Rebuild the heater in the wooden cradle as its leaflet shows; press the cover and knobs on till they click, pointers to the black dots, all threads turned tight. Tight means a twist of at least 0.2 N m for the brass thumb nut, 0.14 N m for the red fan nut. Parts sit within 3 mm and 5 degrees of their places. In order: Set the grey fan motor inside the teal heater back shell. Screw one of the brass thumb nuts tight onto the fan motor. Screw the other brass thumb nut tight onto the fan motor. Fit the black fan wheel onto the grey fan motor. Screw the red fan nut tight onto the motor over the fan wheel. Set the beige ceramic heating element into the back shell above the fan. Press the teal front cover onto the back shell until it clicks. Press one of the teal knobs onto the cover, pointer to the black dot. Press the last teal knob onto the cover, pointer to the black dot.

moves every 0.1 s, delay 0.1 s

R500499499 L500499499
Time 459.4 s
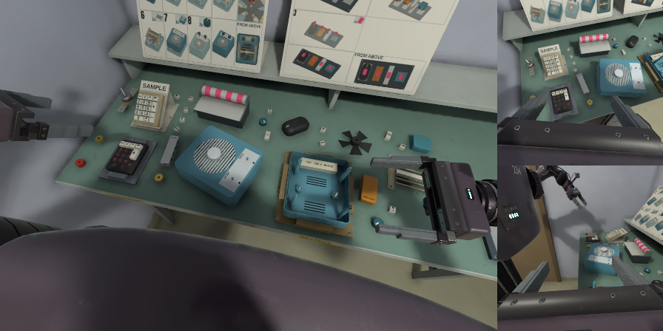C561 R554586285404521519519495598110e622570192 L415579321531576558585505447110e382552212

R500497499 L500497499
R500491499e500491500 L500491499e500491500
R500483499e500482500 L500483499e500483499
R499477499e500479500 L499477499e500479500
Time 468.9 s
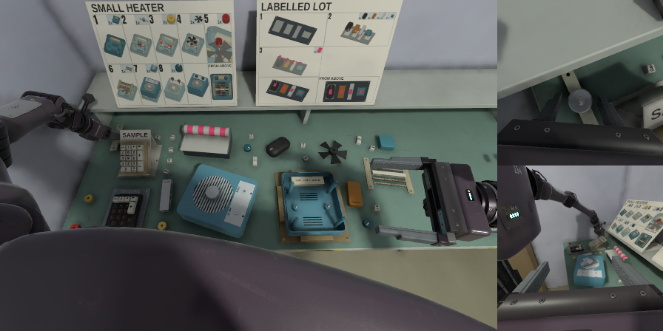C561 R554586285404521519519495598110e622570191 L370670381519591538590500456062e392568296

L501499499500500500460
L500498498500500500460
hold
hold
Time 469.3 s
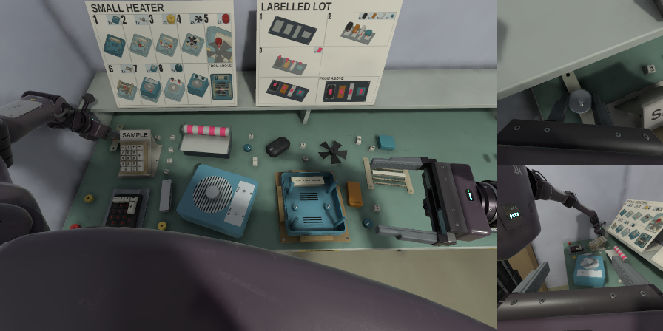C561 R554586285404521519519495598110e622570191 L370670381519591538590499456039e392568296

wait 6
L501498498
L501497498
hold
hold
hold
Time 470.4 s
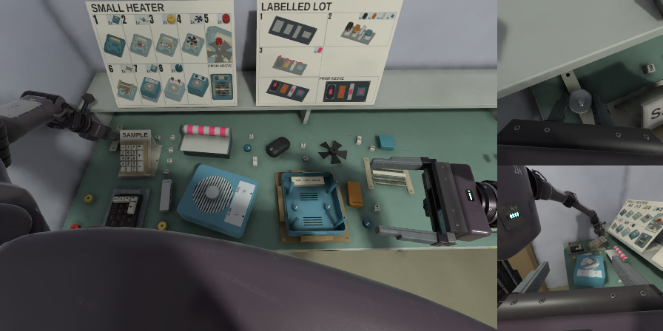C561 R554586285404521519519495598110e622570191 L370670381519591537590499456039e392568296

L501486494
L502475487
L503472472
L508473460501501500500
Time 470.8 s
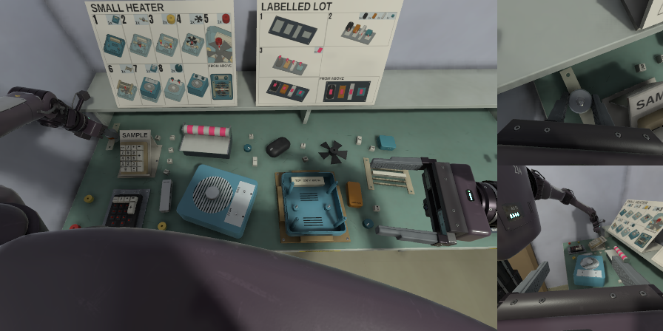C561 R554586284404521519519496598110e622570190 L371664377519591538590500456039e387563291

L515464465504505502500
L524455479507509505500
L532454488509511506500
L538458491509512507500
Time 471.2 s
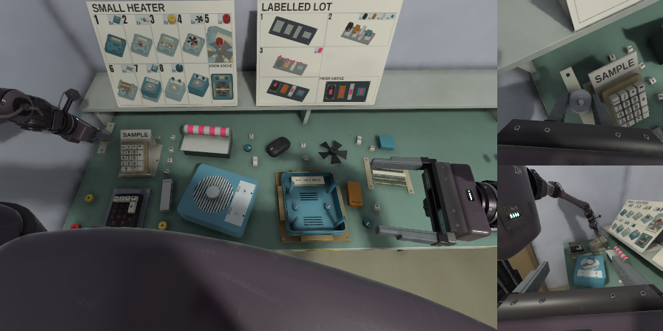C561 R554586285404521519519495598110e622570191 L378648365517589543586508449039e376551271

L544466490509512507500
L549475488509512507500
L553485487509512507500
L555492487509511508500
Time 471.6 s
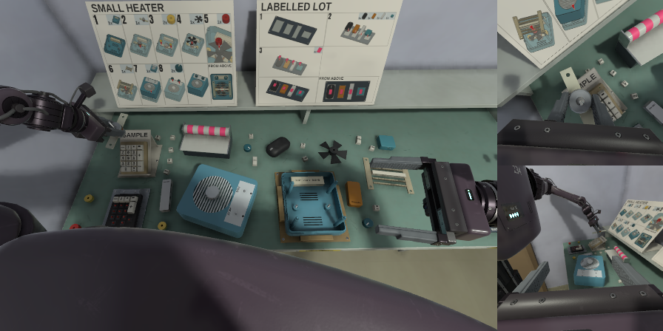C561 R554586285404521519519495598110e622569191 L401635360516583553571527435039e373545257

L555495486509511508500e499503498
L555495486509511508500
L555495487509510508500
L554496485509510509500
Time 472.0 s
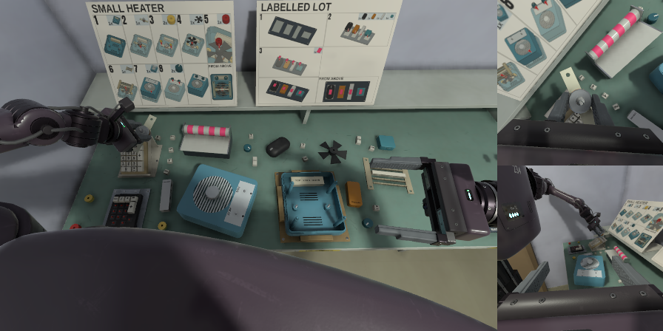C561 R554586285404521519519495598110e622569191 L422633355514578560557543430039e373546257

L554495485509510510500
L553496486508510509500
L543497489506508507500
L529497492505505505500
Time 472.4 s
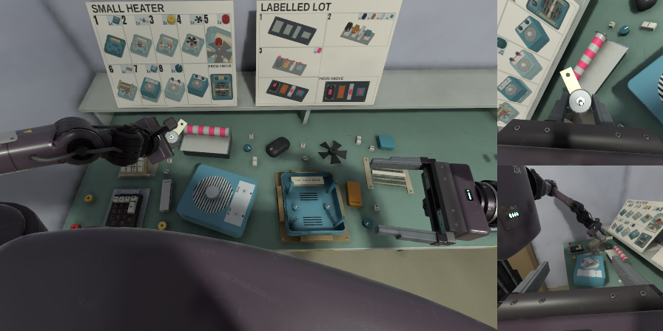C561 R554586285404521519519495598110e622569191 L447632349513572568538560430039e374550268

L515497495503502503500
L505499497501501501500
hold
hold
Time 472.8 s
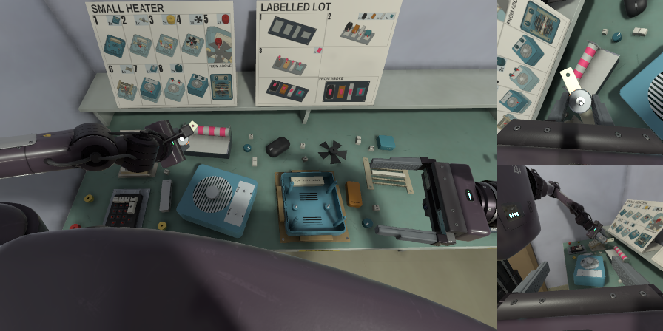C561 R554586285404521519519495598110e622570191 L451632348512571570535563430039e375551271

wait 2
L499499499
L499499500
hold
L500499499
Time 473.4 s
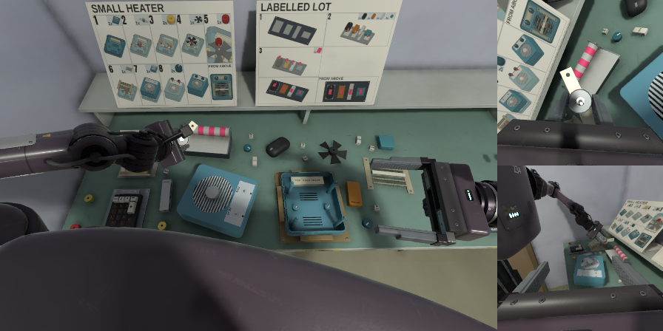C561 R554586285404521519519495598110e622569191 L451632349512571570535563430039e375551271

hold
hold
B499497500
B495486500
B490471500
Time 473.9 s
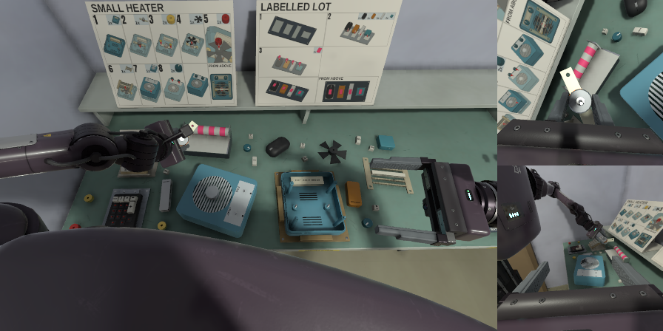C561 R554586285404522519519496598110e622569191 L451632348513571570535562430039e375551270

B486460500
B485458499
B486464499
B491477500
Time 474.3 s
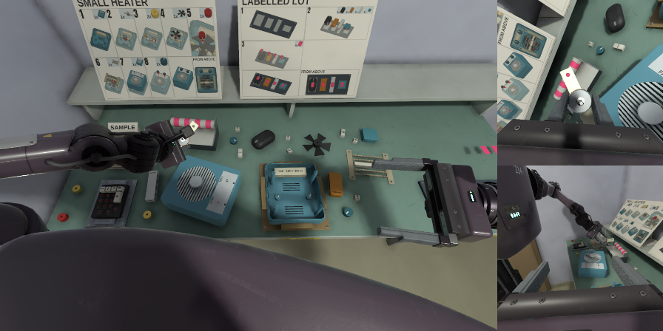C560 R553587285404520519519495598110e619570192 L451631349512570570535563431039e373552272

hold
hold
hold
hold
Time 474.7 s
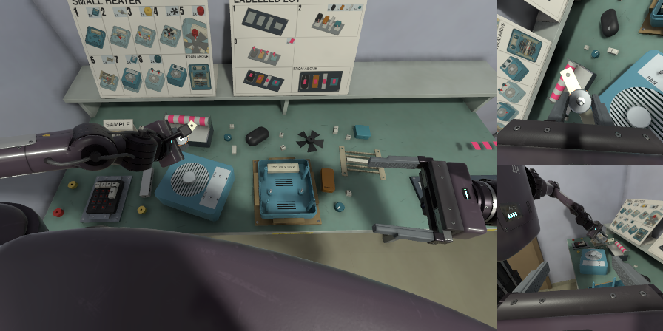C561 R553586285404522519519496598110e623569191 L451633349513571569535562430039e376551270

L505495495501500501500
hold
hold
hold
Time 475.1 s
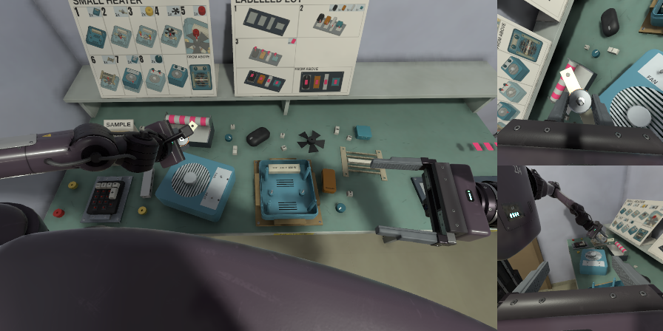C561 R554586285404521519519495598110e621570192 L451632349512571570535563431039e374552271

hold
hold
L514500494496504501500
L531502488492508503500
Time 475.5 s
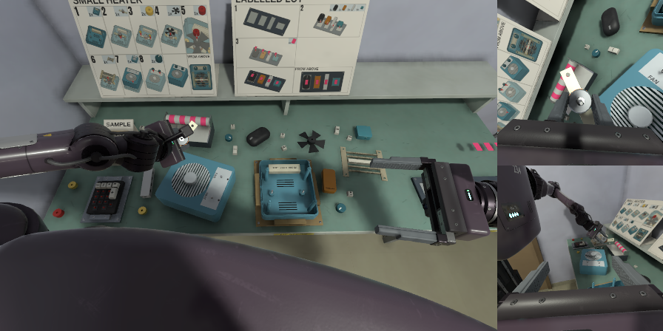C561 R554586285404521519519495598110e622569191 L453632348513572568533561428039e376552272

L547503484488511505500
L556504482485514505500
L560503480484516505500
L560503479484517504500e549510557
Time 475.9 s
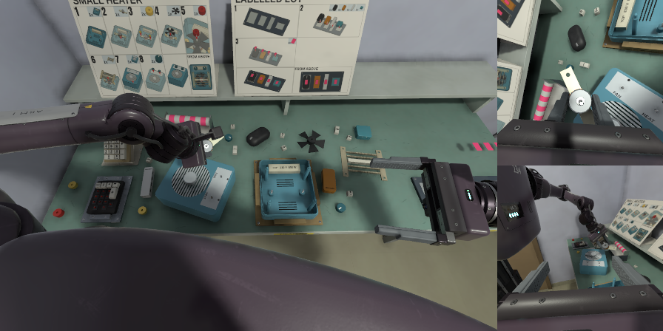C561 R554586285404521519519496598110e622569191 L473634342519584550516548414039e384558289

L560503478484517502500e551507548
L560502477485517501500e550506540
L560502477486518499500e551505532
L559504478486519498500e549508525
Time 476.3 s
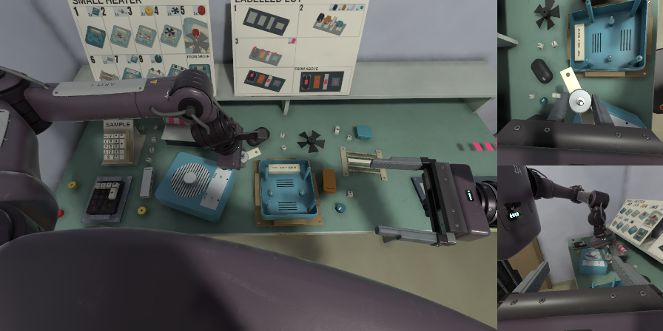C561 R554586285404521519519495598110e621570191 L503636331527594519487524404039e411562314

L557509479486519497500e549511519
L555516480486518495500
L547529482486518493500
L535539485487517493500
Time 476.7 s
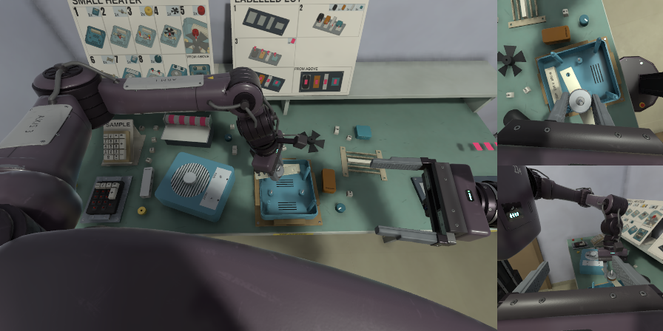C561 R553586285404521519519495598110e621570191 L527645323534593489460504408039e430569320

L520537491493510495500
L509528496498503497500
L501517499
L498508500
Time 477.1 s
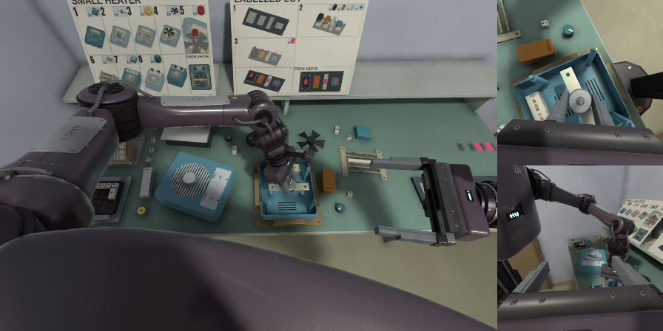C561 R553586284404521519519495598110e621570191 L533658320537591479452500412039e437576319

hold
hold
hold
L498504499500501499500
L498509498
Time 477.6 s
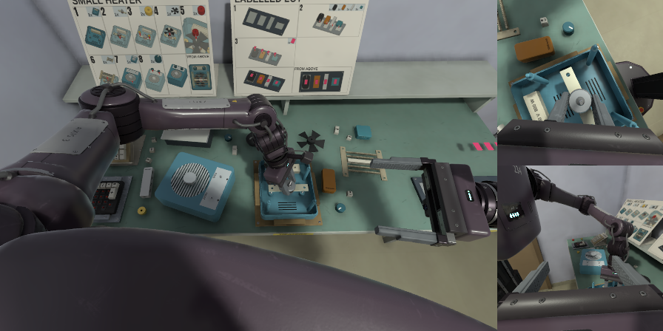C561 R553586284404521519519495598110e621570191 L533659320537591480452500412039e437576319

L498508498500500499500
L499504499
L498503499
L499502499
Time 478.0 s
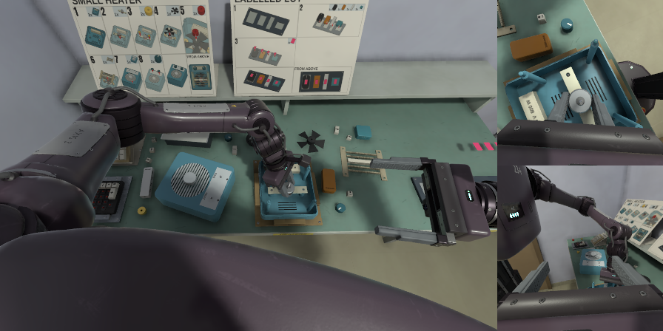C561 R553586284404521519519495598110e621570191 L533663320538590479451500413039e437578318

hold
hold
L499499499
hold
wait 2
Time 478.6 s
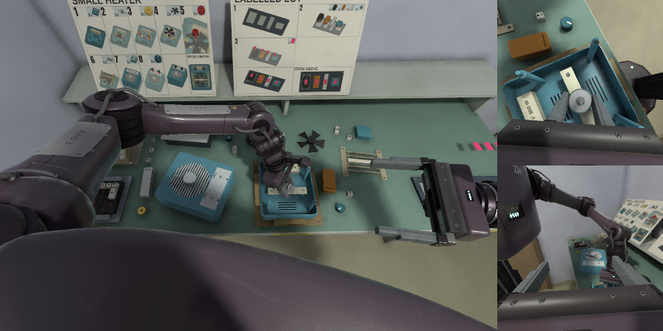C561 R553586284404521519519495598110e621570191 L533664320538590479451500413039e437578318

hold
L498498499
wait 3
L498504500
L498508500
L499507499
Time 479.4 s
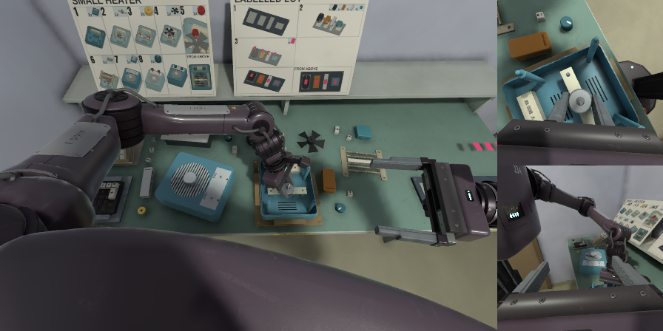C561 R553586284404521519519495598110e621570191 L533664320538590480451500413039e437578318

L499505498500500500515
hold
hold
hold
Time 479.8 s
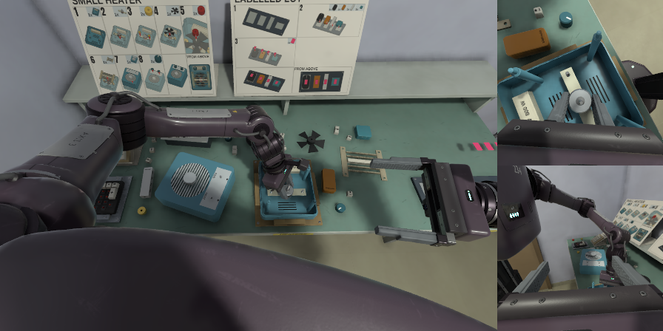C561 R553586284404521519519495598110e621570191 L533667320538590479451500413044e438579318

hold
hold
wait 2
L499485500
L498469500
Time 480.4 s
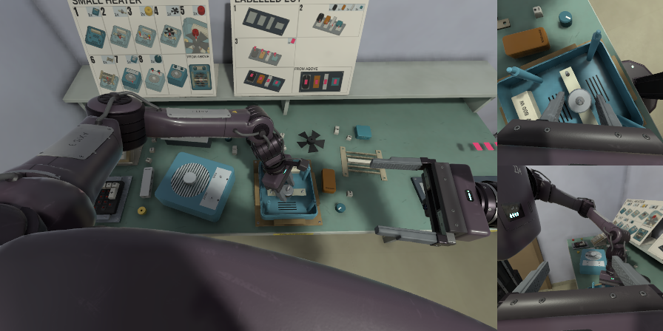C561 R553586285404521519519495598110e621570191 L532667320538590479452500413054e437578318

L493456501502496502500
L485452503504492504500
L466465508508487506500
L448484513510482507500
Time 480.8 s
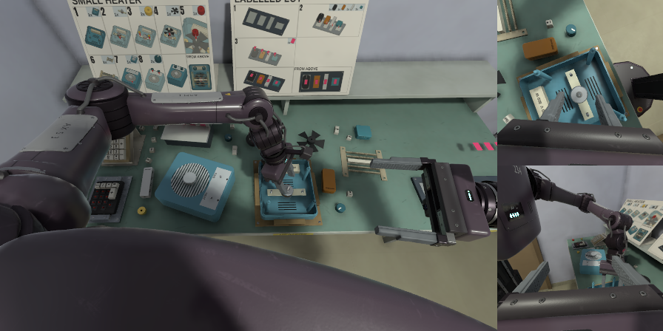C561 R553586284404521519519495598110e621570191 L528648321536593487459503409054e428570319

L439495515511480507500
L437499515511480506500
L438500515512480505500
L439500515513480504500
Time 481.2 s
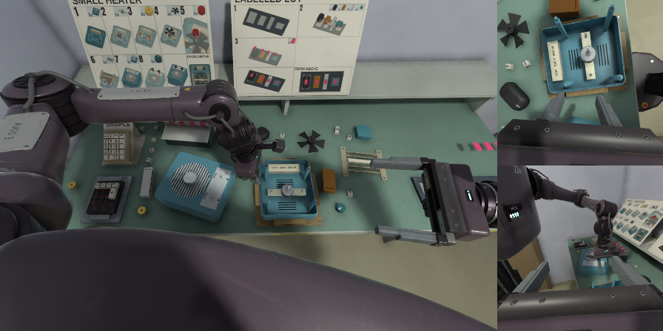C561 R553586285404521519519495598110e621570191 L505646327528596510484514402054e413567314

L439499515513480503500
L438499514514480501500
L438499514514481500500
L438498514515481499488
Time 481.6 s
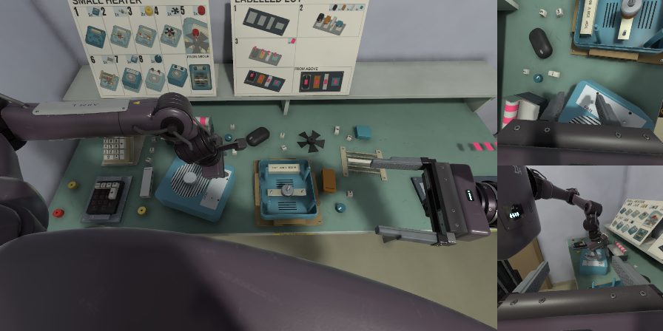C561 R554586285404521519519495598110e621570191 L475645335516591539517536408054e389562295

L439498514515482497500
L440498513515483496500
L441497511516484495500
L443496509515485494500
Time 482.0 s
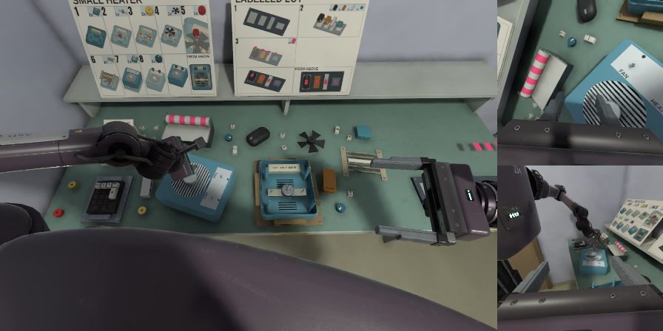C561 R554586285404521519519495598110e622570191 L449645341506579561542553426054e376553273

L441497505505485493500
L440500500494486490500e493479465
L441501496488485488500e496482467
L440502491486485489500e498488471
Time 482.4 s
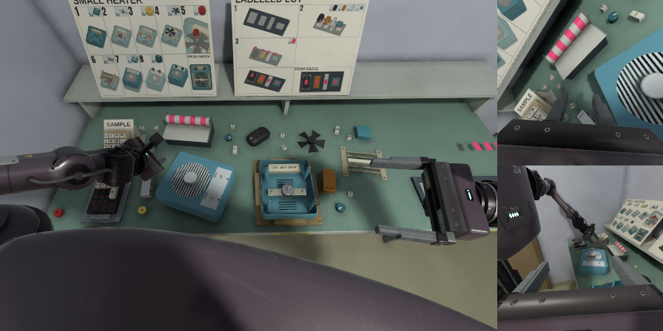C561 R554586285404521519519495598110e622569192 L425644343501576564560551439042e373546261

L440502489485484490500
L440501490485483490500
L440501490485483492500
L440501490486483493500
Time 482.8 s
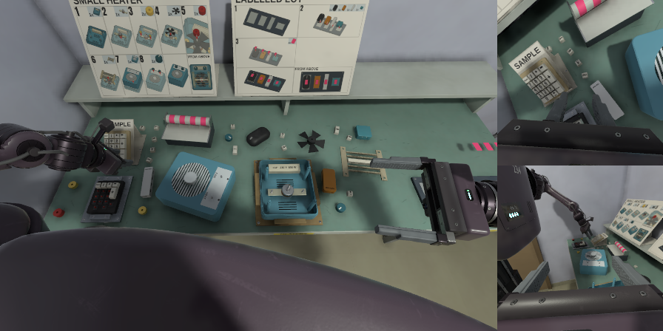C561 R554586285404521519519495598110e622569192 L399645339501589546581527448042e373541250

L440501490486483494500
L440501489486482495500
L441504489486482496500
L443509490485482497500
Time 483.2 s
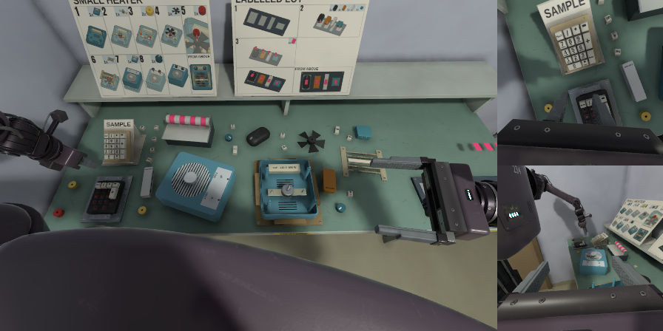C561 R554586285404521519519495598110e622569192 L372646335500597526595508468042e373541252

L450522491485481498500
L458535491486481499500
L472536493490487500500
L485529496495494501500
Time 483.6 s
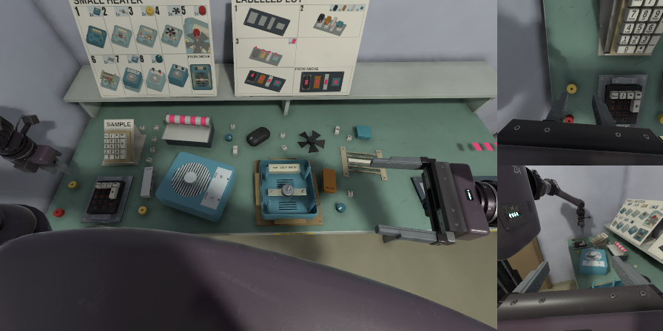C561 R554586285404521519519495598110e622569191 L348658330501600502600499499042e376552271

L494516497
L499505498
hold
hold
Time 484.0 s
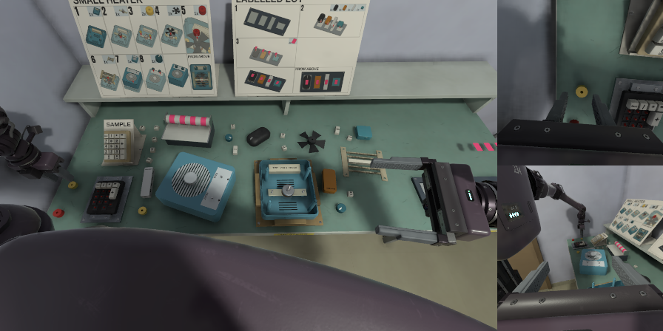C561 R554586285404521519519495598110e622570191 L346664330500600500600500502042e377555274

hold
hold
hold
L502499499
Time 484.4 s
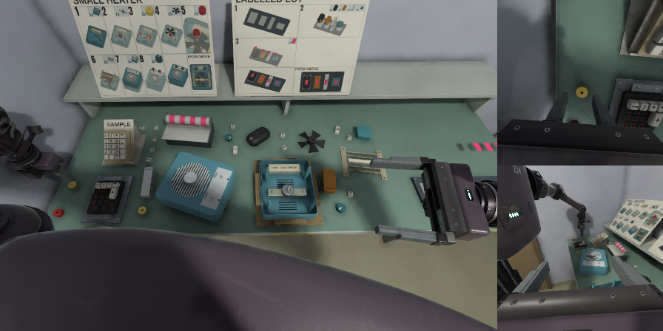C561 R554586285404521519519495598110e622569191 L346664330500600500600500501042e377555274

L502498499
hold
L501499499
hold
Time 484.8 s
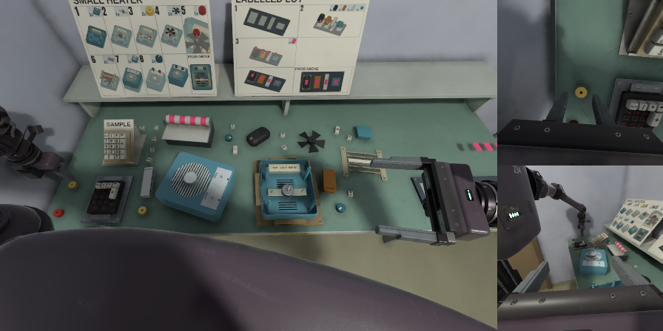C561 R554586285404521519519495598110e622569191 L346664330500600500600500501042e377555274

L501503498
L502515496
L503525495
L502523497500499500500
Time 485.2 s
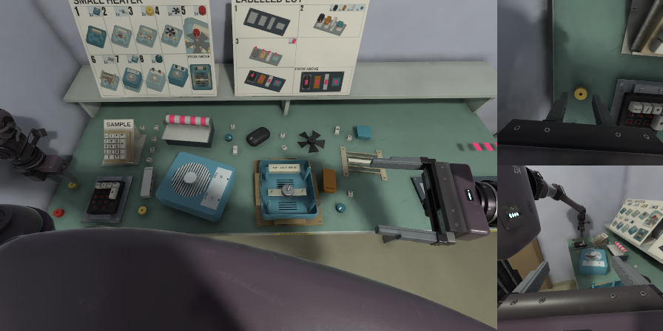C561 R554586285404521519519495598110e622569191 L346669329500600500600500501042e377556275

L501515498
L501508499
L501504499
L500501499
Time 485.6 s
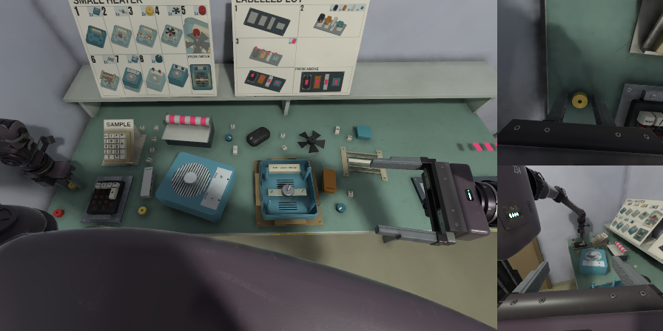C561 R554586285404521519519495598110e622569191 L347675329500600500600500502042e379560278

hold
hold
L501499499500500500492
hold
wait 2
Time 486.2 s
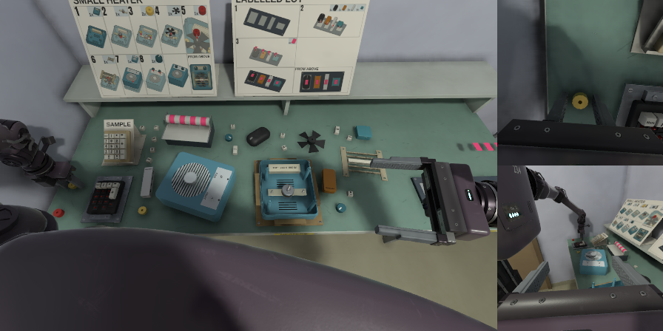C561 R554586285404521519519495598110e622569191 L347676329500600499600500502037e379560278

L501498499501500500492
hold
L500499499500500500492
hold
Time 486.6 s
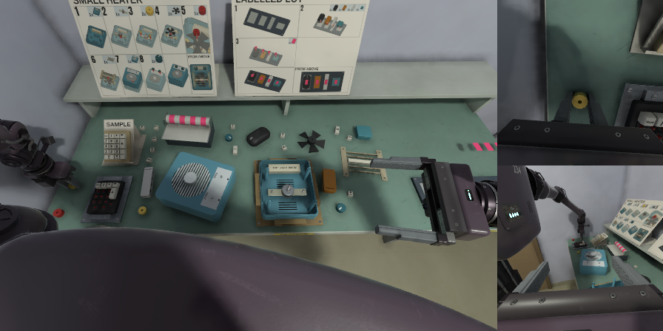C561 R554586285404521519519495598110e622569191 L347676329500600500600500502026e379560278

hold
hold
L501499499500500500492
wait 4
L501499498
hold
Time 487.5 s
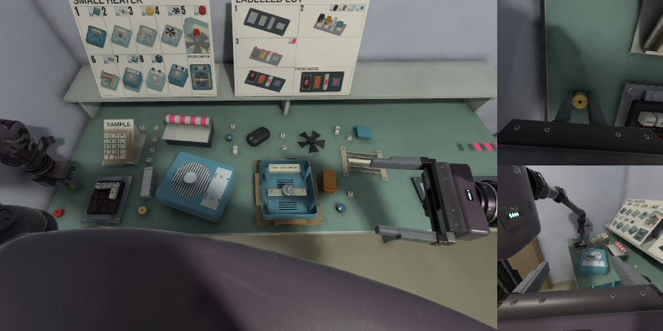C561 R554586285404521519519495598110e622569191 L347676329500600500600500502024e379560278

hold
L502485499
L506470500501499501500
L515457501506491500500
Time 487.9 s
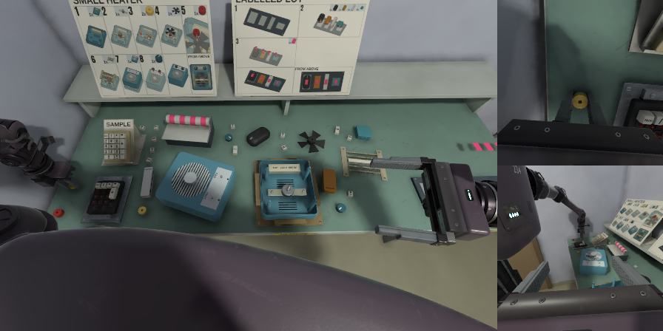C561 R554586285404521519519496598110e622569191 L347671329500600500600500502024e377556274

L525450503511482499500e486466457
L535452505513477498500e490472452
L544461507514476497500
L552473509515476495500
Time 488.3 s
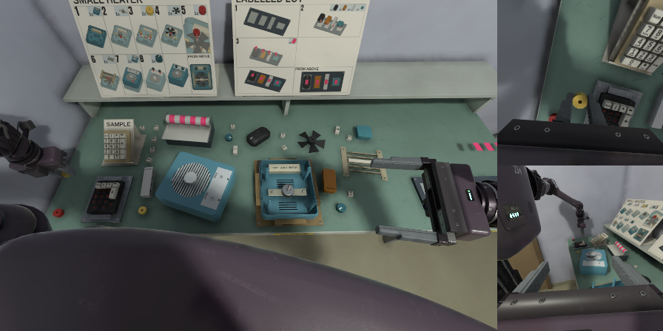C561 R554586285404521519519495598110e622569192 L360652332499599516596496529024e373543255

L557484510515476494500
L559492509515477493500
L559496509515478491500
L560497509515478490500e499507496
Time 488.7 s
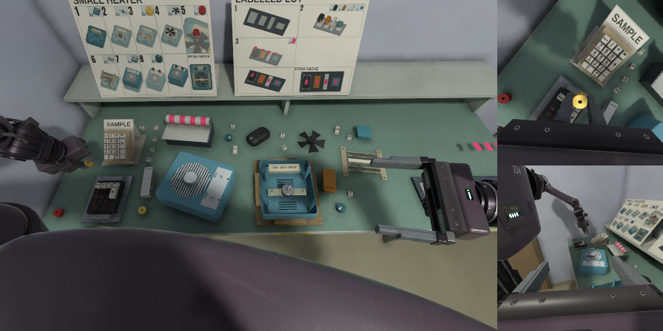C561 R554586285404521519519496598110e622569192 L381646335497594535581481556024e373541248

L560497508515478489500
L560497509516479488500
L559499507516480487500
L560498506516481485500
